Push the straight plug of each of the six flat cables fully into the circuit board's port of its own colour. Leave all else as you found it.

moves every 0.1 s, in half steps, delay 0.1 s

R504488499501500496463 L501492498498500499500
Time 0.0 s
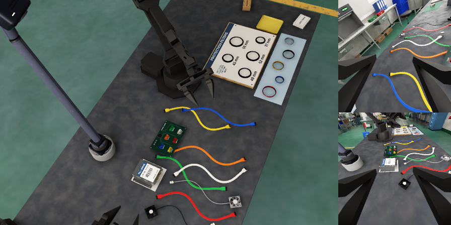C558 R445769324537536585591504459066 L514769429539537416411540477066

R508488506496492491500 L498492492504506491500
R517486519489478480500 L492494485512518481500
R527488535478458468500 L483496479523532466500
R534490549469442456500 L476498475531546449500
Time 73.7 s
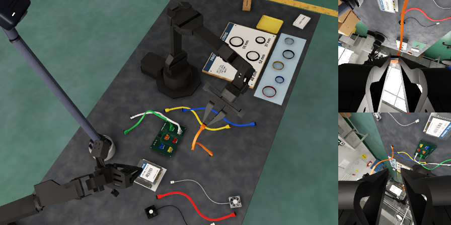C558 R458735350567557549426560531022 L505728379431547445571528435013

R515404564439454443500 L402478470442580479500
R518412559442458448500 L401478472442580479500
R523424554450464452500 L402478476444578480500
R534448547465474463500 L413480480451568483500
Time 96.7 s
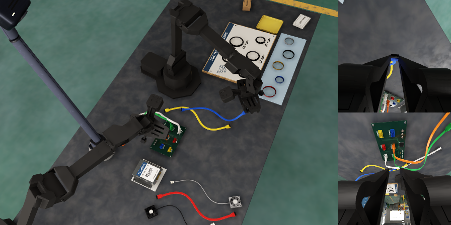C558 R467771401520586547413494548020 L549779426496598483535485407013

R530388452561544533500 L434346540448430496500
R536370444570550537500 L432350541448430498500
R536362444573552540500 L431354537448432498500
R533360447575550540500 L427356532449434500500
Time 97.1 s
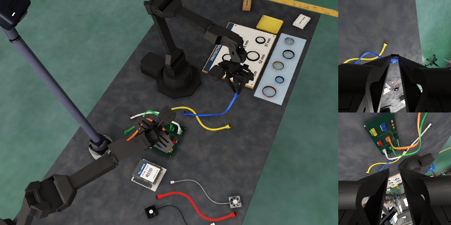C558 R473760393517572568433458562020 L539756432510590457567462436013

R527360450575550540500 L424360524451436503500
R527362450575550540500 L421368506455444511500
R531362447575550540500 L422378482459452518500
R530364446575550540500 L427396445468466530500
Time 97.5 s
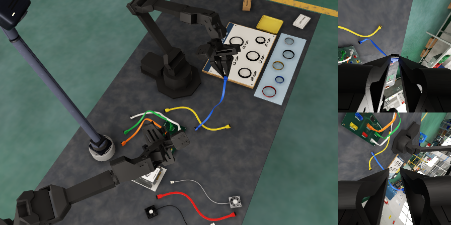C558 R479746385523547585467421552020 L527736434522579442587457475013

R529364442575552540500 L433418415475476543500
R527366442573552540500 L430440387482486554500
R528368444571550539500 L428452369486490563500
R527374450566546536500 L421458358487496567500
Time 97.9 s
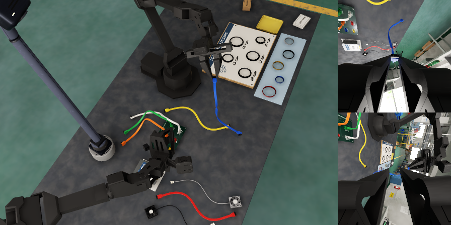C558 R484733378537525589499404527020 L518727421511576436597478491013

R530386460561542531500 L421460356489498566500
R536414487547532524500 L429464373490500560500
R541442517532522515500 L440468393491500549500
R538458538 L457470422492498535500
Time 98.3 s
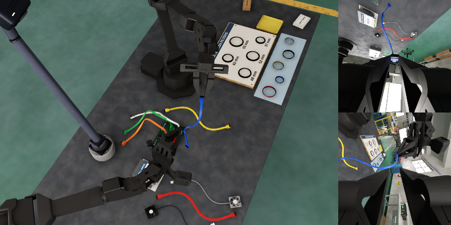C558 R492722373555507583523403493020 L505723398483572433598518494013

R532478548 L471472445493498524500
R521480538 L482474469
R514478523 L490478484493500506500
hold
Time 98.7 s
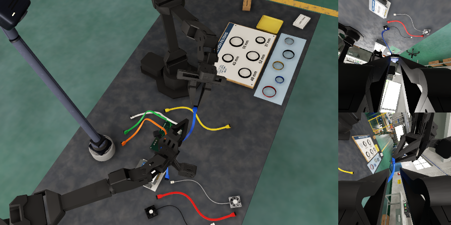C558 R496722380556506583525404490020 L501721391476570432596528495013

R503474505
L497484497
R499474502
hold
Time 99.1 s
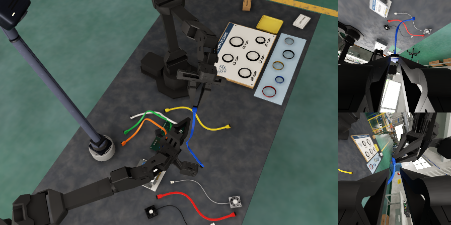C558 R497722380556506582525404490020 L501721391476569432596528495013

hold
hold
hold
hold
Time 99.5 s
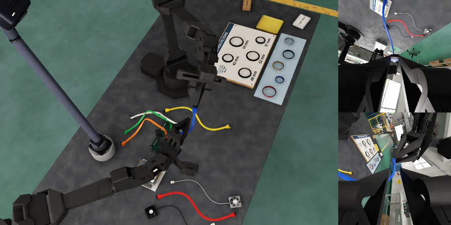C558 R497722380556506582525404490020 L501721391476569432596528495013

hold
hold
hold
hold
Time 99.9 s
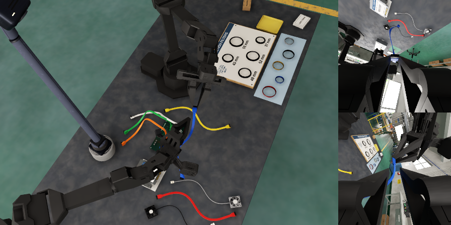C558 R497722380556506582525404490020 L501721391476569432596528494013

hold
hold
hold
hold
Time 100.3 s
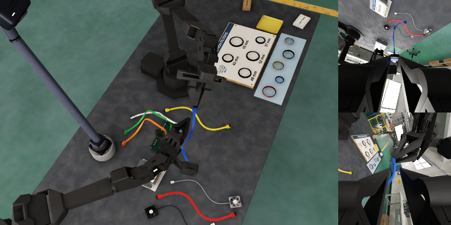C558 R497722380556506582525404490020 L501721391476569432596528494013

hold
hold
hold
hold
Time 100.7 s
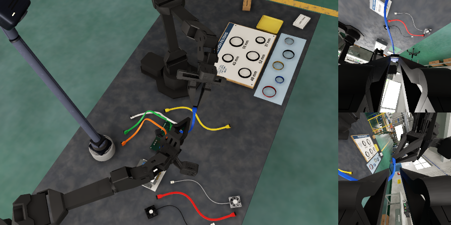C558 R497722380556506582525404490020 L501721391476569432596528494013

hold
hold
hold
hold
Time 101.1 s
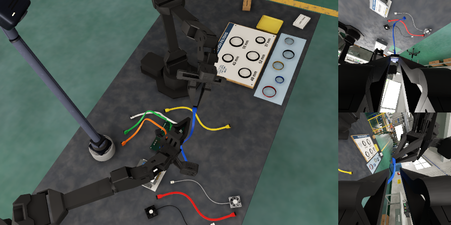C558 R497722380556506582525404490020 L501721391476569432596528494013

hold
hold
hold
hold
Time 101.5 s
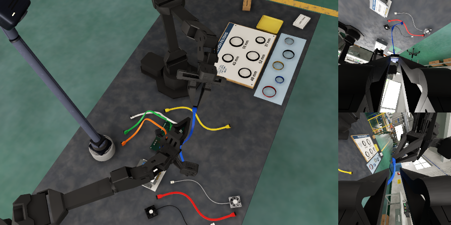C558 R497722380556506582525404490020 L501721391476569432596528494013

hold
hold
hold
hold
